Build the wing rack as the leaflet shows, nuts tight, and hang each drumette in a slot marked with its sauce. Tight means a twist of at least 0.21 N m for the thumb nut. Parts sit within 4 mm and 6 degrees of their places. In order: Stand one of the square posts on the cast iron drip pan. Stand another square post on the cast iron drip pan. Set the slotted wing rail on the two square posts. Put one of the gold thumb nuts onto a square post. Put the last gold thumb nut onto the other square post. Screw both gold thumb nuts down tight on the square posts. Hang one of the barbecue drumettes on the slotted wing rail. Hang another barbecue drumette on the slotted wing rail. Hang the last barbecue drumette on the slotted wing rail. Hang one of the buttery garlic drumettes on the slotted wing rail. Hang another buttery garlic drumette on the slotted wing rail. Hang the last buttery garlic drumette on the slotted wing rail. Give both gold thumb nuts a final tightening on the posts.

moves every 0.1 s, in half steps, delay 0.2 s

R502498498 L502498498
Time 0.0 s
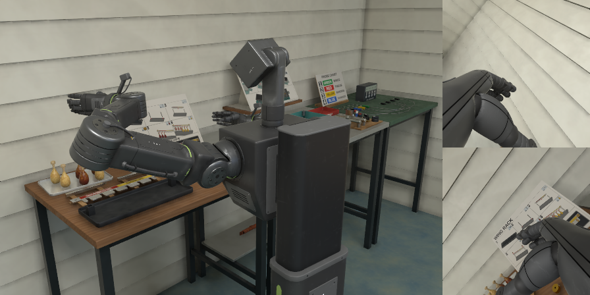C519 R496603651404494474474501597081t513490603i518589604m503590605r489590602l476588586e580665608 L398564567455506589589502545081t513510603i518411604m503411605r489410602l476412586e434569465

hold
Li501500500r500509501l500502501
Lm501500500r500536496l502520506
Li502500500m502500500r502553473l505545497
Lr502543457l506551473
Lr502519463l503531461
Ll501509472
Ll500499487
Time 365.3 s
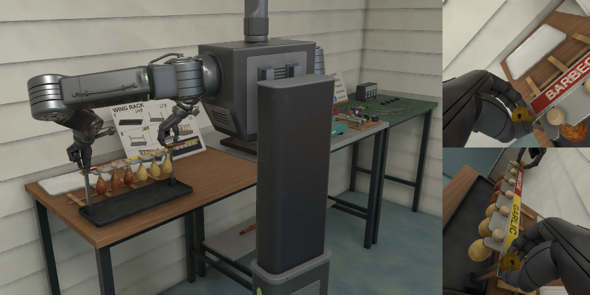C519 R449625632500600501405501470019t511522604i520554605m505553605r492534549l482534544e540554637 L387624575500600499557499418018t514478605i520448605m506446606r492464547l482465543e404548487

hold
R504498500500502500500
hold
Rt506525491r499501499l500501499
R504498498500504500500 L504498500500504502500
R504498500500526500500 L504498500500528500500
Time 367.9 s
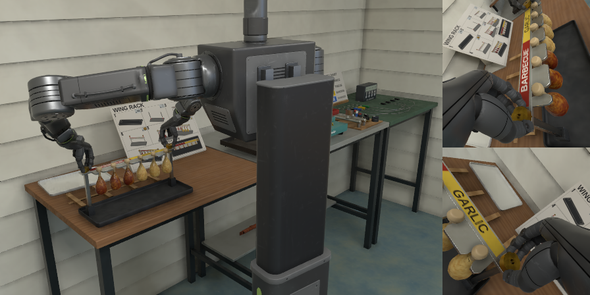C519 R449625633500600500414500550018t510523604i521554605m505554605r491536547l482536542e538550637 L387625575500600500469500405017t516477605i520447605m503447605r492464547l482465543e403549491

R504498498500504500500 L504496502500504500500
R504498498500514500500t512525491i496486495 L506496500500514500500
R506498498500526500500 L508498501500528500500t493474490
R506498498500534500500 L508498501500536500500
R506498498500534500500 L508498501500538500500
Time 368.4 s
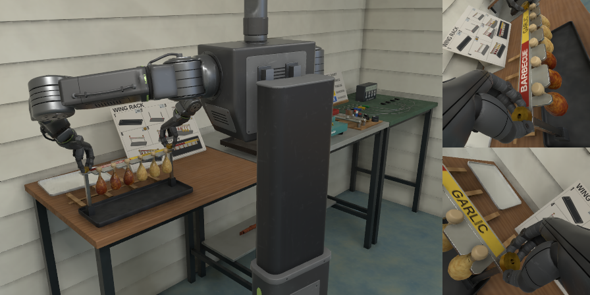C519 R450625633500600500416500554018t510523604i521554605m504554605r491536547l482536542e537550637 L387624575500600500464500407018t516478605i520448605m504447606r492464547l482465543e403549492

R504498500500526500500t513525490m500488495 L506496502500526500500e496502524
L506496502500514500500t492473490
R504498498
hold
hold
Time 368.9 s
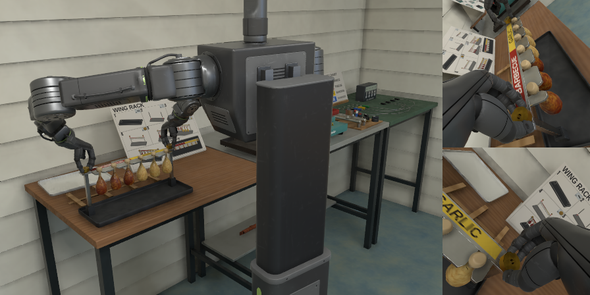C519 R450625633500600500427500568018t510523604i520555605m504553605r491536547l482536542e536552636 L387624574500600500447500415018t515478605i520448605m504448605r492464547l482465543e402550496

R504498498500510500500 L506498500500514500500t491472489i499509497
R504498500500518500500 L506498500500528500500
R504498500500524500500t514525490e481502491 L506498500500536500500
R504498500500526500500 L506498502500536500500
L506498502500526500500
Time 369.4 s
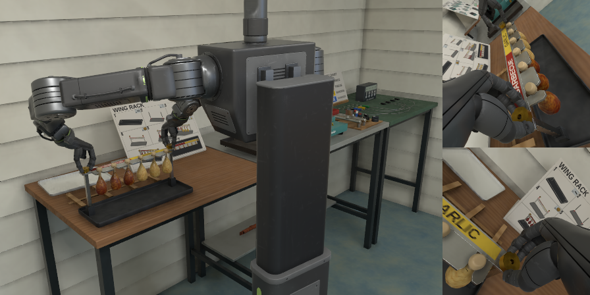C519 R450625633500600500434500575018t510523604i520555605m504554605r491536547l482536542e534552635 L387624574500600500435500424018t515478605i521448605m504448605r492464547l482465543e402551498

R504498498502510500500
hold
hold
hold
L506498502500510500500
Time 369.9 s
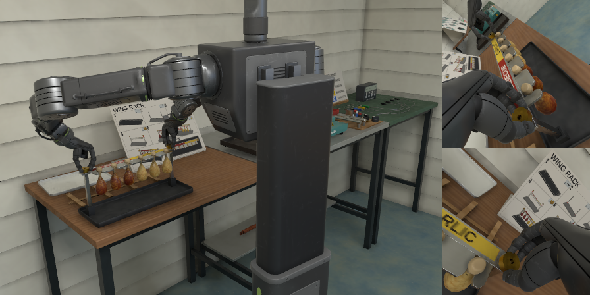C519 R450625633500600500438500579018t510523604i520555605m504554605r491536547l482536542e533553635 L387625574500600499430500429018t516479605i521448605m504448605r492464547l482465543e402551501

L506498500502518500500
L506498500502524500500
L506498502500524500500
hold
Lt489472489i498507498
hold
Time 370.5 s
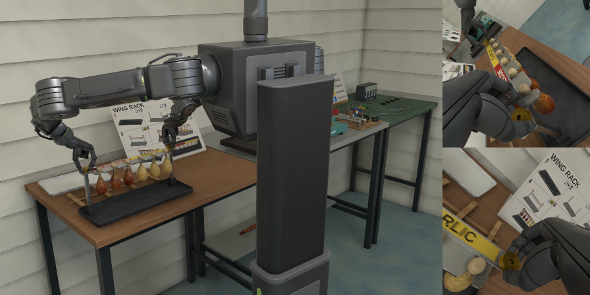C519 R450625633500600500438500579018t510523604i520555605m504554605r491536547l482536542e533553635 L387624574500600500421500438017t517478605i521449605m504448605r492464547l482465543e402552504

hold
R504498500500496500500t508513497i498492498m500494498 L504498502500498500500t494486496i499504499m501506498
R504498500500490500500t500499500i500499500m500499500 L504498502500490500500t500501500i500500499m500501500
R504498500500482500500i500501500m500501500 L504498500500482500500i500499500m500499500
R504498500500474500500t501499500i500502500m500502500 L504498500500474500500t499501500i500499500m500498500
R504498500500472502500t501498500i500502500m500502500 L502498498500472500500t498501500i500498500m500497500
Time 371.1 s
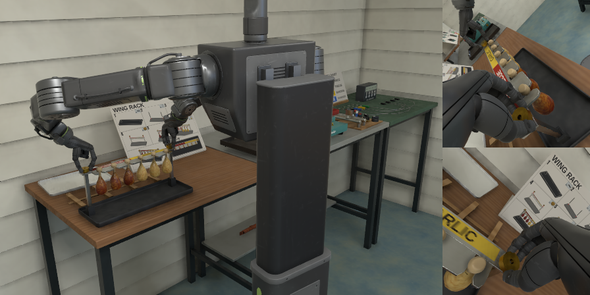C519 R450624633500600500434500575021t509522604i520556606m504555606r491536547l482536542e534552635 L387624575500600500424500435020t519481605i521448605m504447606r492464547l482465543e402552503

R502498500500472502500t501497500i500502500m500503500 L502498498500474500500t498502500i500497500m500497500
R502492500500480500500t501492500i500508500m500508500r500499503l500499503 L502492498500480500500t497506499i500491500m500491499r500500501l500500502
R502484500498488500500t502493500i500507500m501508500e504482504 L502484500500488500500t495507499i499490501m501491500r500502505l500501503
R504468498m501506499r500498506l500499503 L504468500t496504499r500501504l501502503e501484490
R504456498500498500500t501499500r500499503l501498504 L504456498t498500500m501497500l500501504e498478494
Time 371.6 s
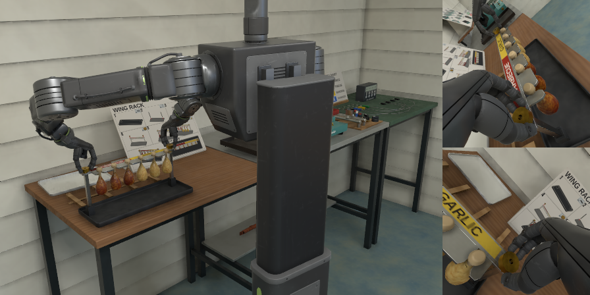C519 R450624633500600500422500562033t511516604i520562606m504561606r491535548l481535544e537550637 L387624575500600499437500423032t516485605i521441605m504440605r492464548l482465544e402551498

R504464498l501499503 L504460498t499499500r500500502e500482494
R504480498r500500502 Ll500500503e500494500
Rr500499502l500500501 Lr500500502
R502498500r500500502l500500501
Rr500500502l500500501 Lr500500502
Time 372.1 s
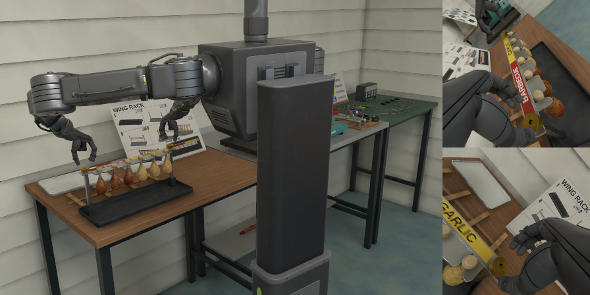C519 R450617632500600500421500561038t512514604i520565606m505565605r491534553l482533548e537546637 L387617574500600500438500422038t513487604i520436606m505435605r492466553l482467549e402548496

R504498500500498502500t500497500i500502499m500503500 L504494496502500502500t500502500i500497500m500498500
R506496500506490504500t500491500i500508499m500508500 L511468485506498504500t500507500i500491500m500492500
R510492501511482509500t500486500i500513500m500513500 L518438467510498505500t500513500i500486500m500487500r500501501
R518490501519470515500t501485500i500515500m500515500 L528420444516498507500t500516500i500485500m500484500
R530488496525460520500 L537416424521498510500i500490499
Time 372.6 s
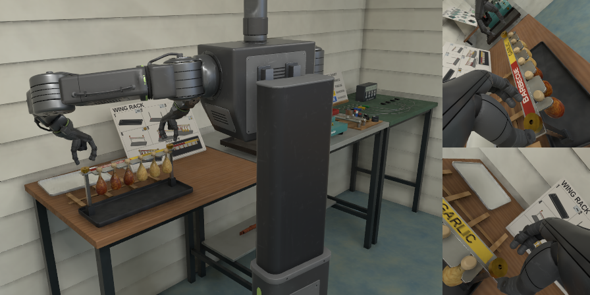C519 R450617633498600503418496557054t512506605i520573605m505573605r491534555l482533549e539546638 L388613572498600502438501421053t513493605i520427606m505428606r492466555l482467550e403546491

R547488489529454522500 L547430405527498512500
R564488480531452522500t500498500 L554448392531496512500
R582492468531450522500 L556472384533496512500
R597494459531450522500 L557490380535496513500
R608498452527454522500e631528497 L557508380535498515500e627518379
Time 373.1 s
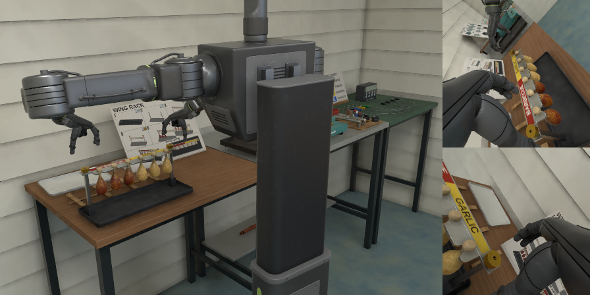C519 R458614632480596519407475526075t513496604i520583605m505583605r491534555l482533549e557549642 L396599554489597521440510421075t513505604i520417605m505417605r492467556l482467550e417543460

R612498450525458520500e633526485 L557524382533498514500e636538393
R612500448523462518500e632524475 L552548393531498512500e630552419
R608502450521466516500e627522465 L547566407527496510500e614552444
R587504458515474511500 L535570430522498508500
R560504470509480509500 L523560454514498505500
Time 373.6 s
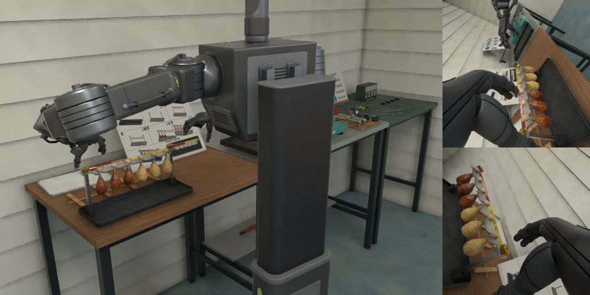C519 R484613620455585528410458485075t513495604i520583605m505583605r491534555l482533549e587555638 L408606527477586546440525424075t513505604i520417605m505417605r492467556l482467550e446550437

R533504484 L512538477
L505518490502500500500
hold
hold
R502498498
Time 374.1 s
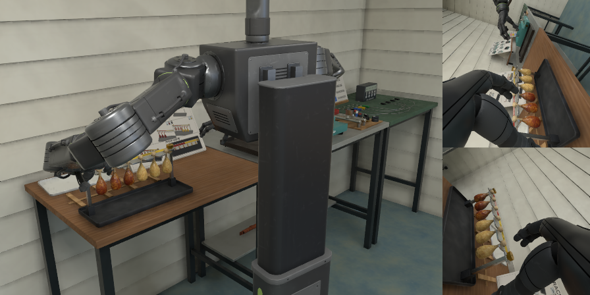C519 R491614616450582528414456475075t513495604i520583605m505583605r491534555l482533549e597557634 L411614522475582552440529426075t513505604i520417605m505417605r492467556l482467550e454555435

R502498498502500500500
hold
hold
hold
hold
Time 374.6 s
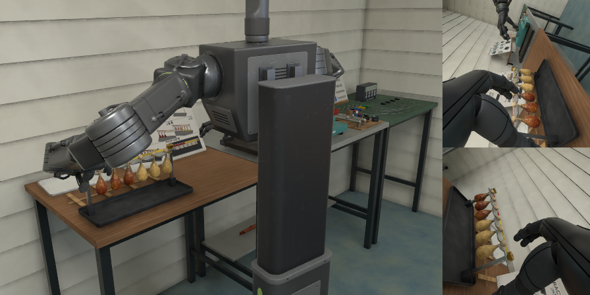C519 R491614616450582528414456475075t513495604i520583605m505583605r491534555l482533549e597556634 L411614522475582552440529426075t513505604i520417605m505417605r492467556l482467550e454555435

hold
hold
R502500498
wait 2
R502500500
hold
R488494497496506498500t500506500i500493500m500494500l500499501
R466482494490514495500t500511500i500488500m500488500
R435466487485526491500t500511500i500487500m500488500
R407454483479536486500t500511500i500488500m500488500e361468542
R389452478475544482500t500510500i500495500m500495500 L500500500
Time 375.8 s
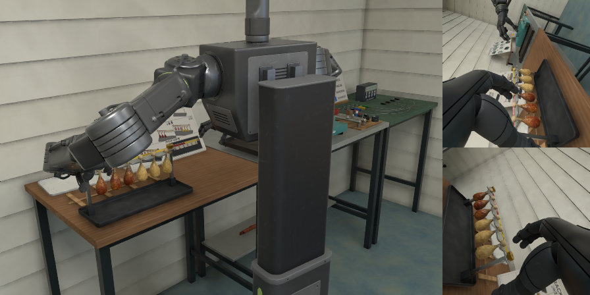C519 R486611615454584528411457484055t513505605i520572605m505573605r491534555l482532550e589556638 L411613522475582552440528426075t513505604i520417605m505417605r492467556l482467550e454555435

R379454475473548478500t500504500i500496500m500495500
R376466473471550478500t500503500m500496500
R372482473471552480500i499498500m500499500e319488475
R374504473471552480500t500511498i499494499m500496499r500500499l501501498e329504456
R375524475471552480500t500501500i500499500m500499500r500501500l501500500e342516441
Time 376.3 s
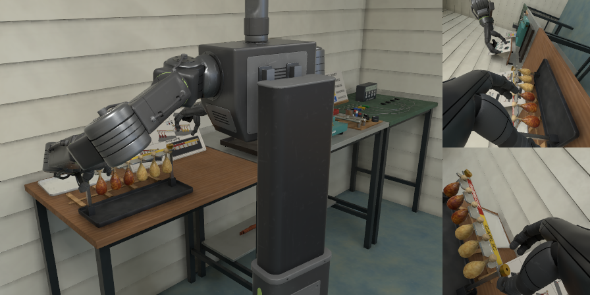C519 R459604610478595521407473526039t513513605i520564605m505564605r491534555l482532550e549550641 L411614522475582552440529426075t513505604i520417605m505417605r492467556l482467550e454555435

R381540478471550482500t500499500r500500501
R385550478473548484500r500500501l500500501
R403554481477540486500
R433558485485528491500e435560431
R465548491492516497500e465552453
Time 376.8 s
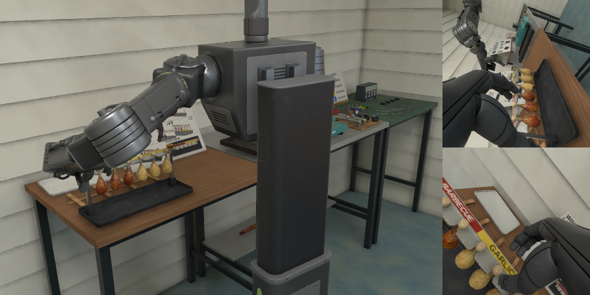C519 R433613605498600504422496562036t513515604i520563605m505563605r492534556l482533550e518557625 L411614522475582552440529426075t513505604i520417605m505417605r492467556l482467550e454555435

R488530497
hold
R504502502
hold
R502498500500500500500
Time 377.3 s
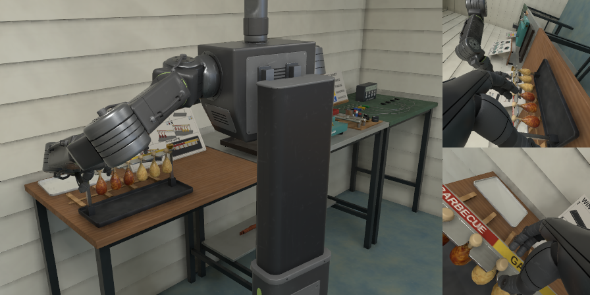C519 R428620604500600500426500567036t513515604i520563605m505563605r492534556l482533550e514563619 L411614522475582552440529426075t513505604i520417605m505417605r492467556l482467550e454555435

hold
hold
R502514498
R502526496
R502532496
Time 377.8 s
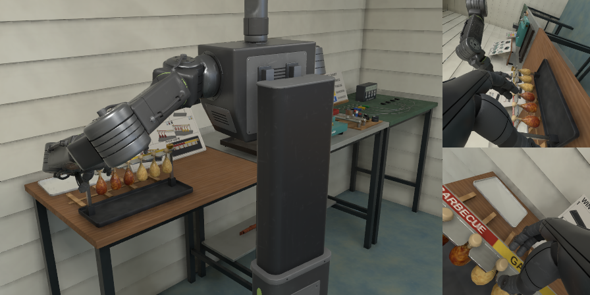C519 R428620604500600500426500567036t513515604i520563605m505563605r492534556l482533550e514563619 L411614522475582552440529426075t513505604i520417605m505417605r492467556l482467550e454555435

R504526496e501524490
R506514496e505526492
R509506493e506522494
R511500493e504514498
R511500493
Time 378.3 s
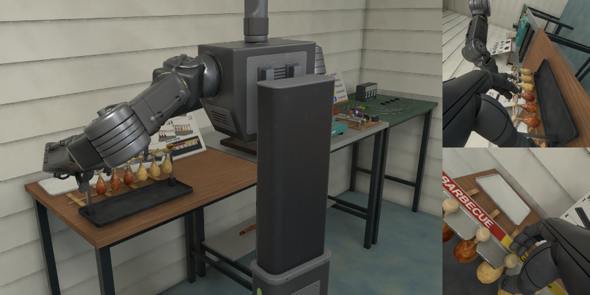C519 R428625603500600500426500567036t513515604i520563605m505563605r492534556l482533550e515569617 L411614522475582552440529426075t513505604i520417605m505417605r492467556l482467550e454555435

R508498495
hold
hold
hold
hold
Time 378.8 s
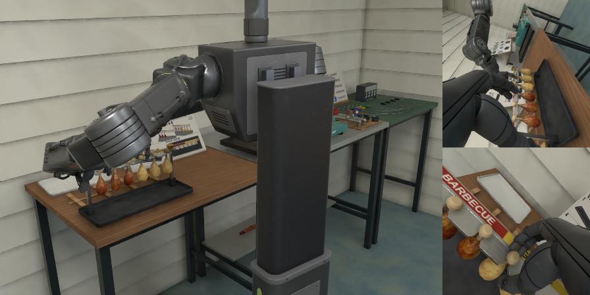C519 R429625602500600500426500567036t513515604i520563605m505564605r492534556l482533550e515569618 L411614522475582552440529426075t513505604i520417605m505417605r492467556l482467550e454555435

hold
hold
R504498498
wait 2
R504498500
hold
R502496500t500497500i500503500m500503500
R500490504t500492500i500509500m500508500
R500480506t500487500i500514500m500513500
R512458507504494502500t500484500i500516500m500516500e511472521
R531440508508488507500t500488500e523448542
R569448513515474511500e559448566
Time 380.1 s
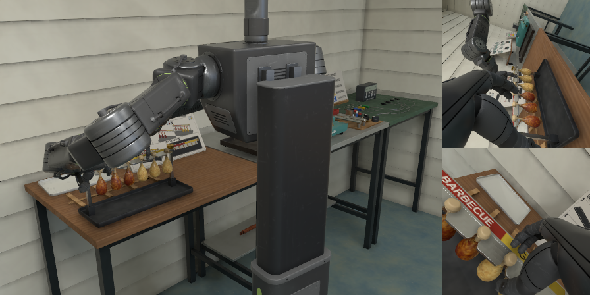C519 R429622603500600501426499567062t513502605i520578606m505577605r492534556l482533550e516567619 L411614522475582552440529426075t513505604i520417605m505417605r492467556l482467550e454555435

R605468519523460516500e597464579
R629484523529450518500e629478581
R637490524529448520500
R637492524529448518500
R637492522531448518500
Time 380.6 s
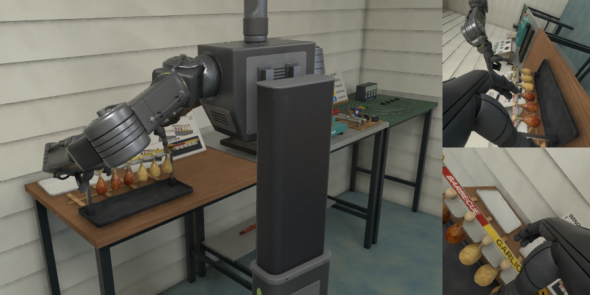C519 R447614607487598515412481544075t512496605i520583605m505583605r492534556l482533550e538560635 L411614522475582552440529426075t513505604i520417605m505417605r492467556l482467550e454555435

R637492522531446520500
R635492522531446520500
R629494521527450518500
R617494520525456516500
R591496516519466513500
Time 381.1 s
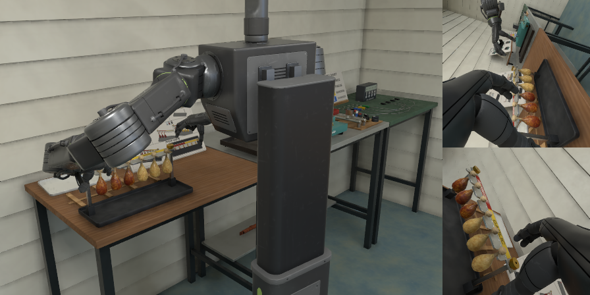C519 R479612613460588528408460495075t512496605i520583605m505583605r492534556l482533550e578558640 L411614522475582552440529426075t513505604i520417605m505417605r492467556l482467550e454555435

R563500511513476509500
R534502504508486505500
hold
R504500500
hold
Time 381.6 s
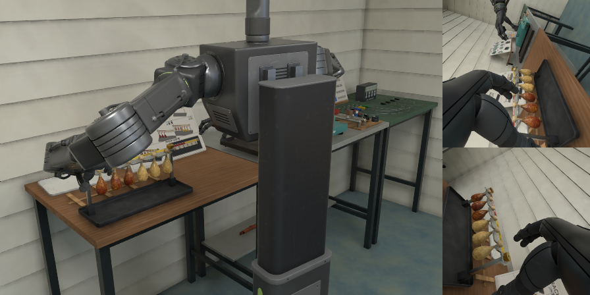C519 R491611616450582528414456475075t513496605i520583605m505583605r492534556l482533550e598556634 L411613522475582552440529426075t513505604i520417605m505417605r492467556l482467550e454555435

hold
hold
hold
hold
hold
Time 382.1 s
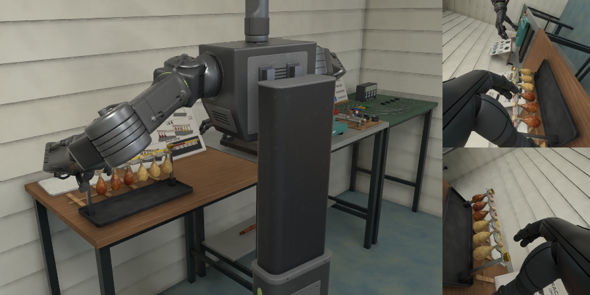C519 R491611616450582528414456475075t513496605i520583605m505583605r492534556l482533550e598556634 L411614522475582552440529426075t513505604i520417605m505417605r492467556l482467550e454555435

hold
hold
hold
hold
hold
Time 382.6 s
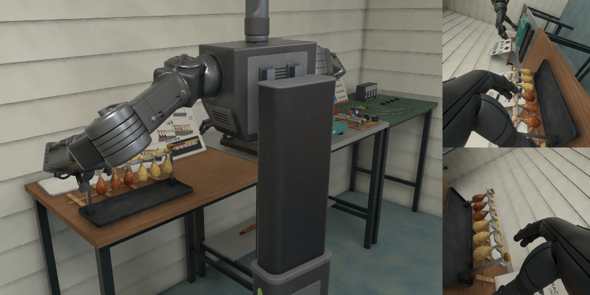C519 R491611616450582528414456475075t513496605i520583605m505583605r492534556l482533550e598556634 L411614522475582552440529426075t513505604i520417605m505417605r492467556l482467550e454555435

done
